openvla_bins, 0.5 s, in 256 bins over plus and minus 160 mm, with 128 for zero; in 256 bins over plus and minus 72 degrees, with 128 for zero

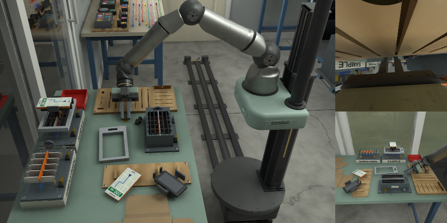R -171 20 1357, 6 94 -33, 100 -4 7, 15. Base. Camera 1674, 1 -81 -58

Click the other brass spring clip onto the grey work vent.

160 94 98 145 95 149 0 128 128 128
